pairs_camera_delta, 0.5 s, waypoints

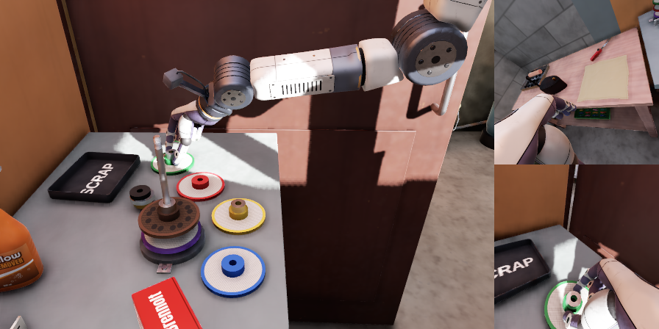R -156 -22 782, -37 88 31, -46 -46 76, 18, tips 15 24 124, 15 70 125, 7 45 63, -10 43 56, -22 42 51. L 248 172 83, 1 85 52, 85 -29 45, 96, tips 15 12 123, 21 -106 124, 4 -106 125, -13 -107 122, -28 -104 102. Base. Camera 410, -1 -85 -52

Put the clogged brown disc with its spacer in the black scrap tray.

R: position x=+0 y=-11 z=-7 rotation rx=+0.0 ry=+0.0 rz=-0.1 grip=+10 thumb thumb_x=+0 thumb_y=-6 thumb_z=+0 index index_x=+0 index_y=+6 index_z=+0 middle middle_x=+0 middle_y=+0 middle_z=+10 ring ring_x=+0 ring_y=-2 ring_z=+9 little little_x=+0 little_y=-1 little_z=+5 | L: position x=+0 y=+0 z=+0
